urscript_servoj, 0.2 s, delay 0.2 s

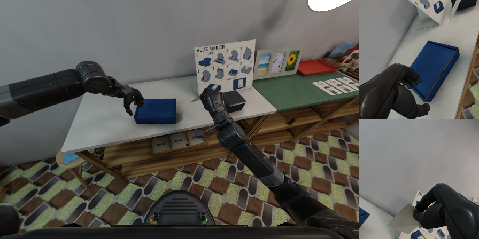R joints 21 31 -35 127 -25 -42 54, 516 -105 995, 82 21 -53, 51 13 85, 0, tips 14 42 123, 19 51 126, 5 54 125, -12 48 120, -28 49 109. L joints 97 57 -93 111 75 -63 35, 484 203 957, -10 3 -99, -91 40 10, 49, tips 15 -15 124, 21 -79 125, 4 -79 126, -12 -80 122, -27 -82 109. Torso joints 274. Base. Head 0 48. Camera 97 -1 1358, 63 0 -78, 0 -100 0
servoj([0.3611, 0.5490, -0.6103, 2.2170, -0.4314, -0.7407, 0.9470]) # right
rq_move(255) # right
set_thumb([0.014, 0.042, 0.123]) # right
set_index([0.019, 0.051, 0.126]) # right
set_middle([0.005, 0.054, 0.125]) # right
set_ring([-0.012, 0.048, 0.120]) # right
set_little([-0.028, 0.049, 0.109]) # right
servoj([1.6890, 0.9935, -1.6193, 1.9442, 1.3099, -1.0951, 0.6096]) # left
rq_move(124) # left
set_thumb([0.015, -0.015, 0.124]) # left
set_index([0.021, -0.079, 0.125]) # left
set_middle([0.004, -0.079, 0.126]) # left
set_ring([-0.012, -0.080, 0.122]) # left
set_little([-0.027, -0.082, 0.109]) # left
set_torso([0.274])
set_base([0.000, 0.000, 0.0000])
set_head([-0.0018, 0.8364])

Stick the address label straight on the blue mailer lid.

servoj([0.4096, 0.1711, -0.8127, 2.0635, -0.7793, -0.9454, 0.9147]) # right
set_thumb([0.017, 0.057, 0.117]) # right
set_index([0.019, 0.037, 0.120]) # right
set_middle([0.005, 0.049, 0.123]) # right
set_little([-0.027, 0.049, 0.109]) # right
servoj([1.6723, 0.8702, -1.5661, 1.5728, 1.6613, -1.1099, -0.0270]) # left
rq_move(123) # left
set_thumb([0.015, -0.014, 0.124]) # left
set_index([0.021, -0.080, 0.125]) # left
set_base([0.000, 0.000, 0.0001])
set_head([-0.0005, 0.8367])
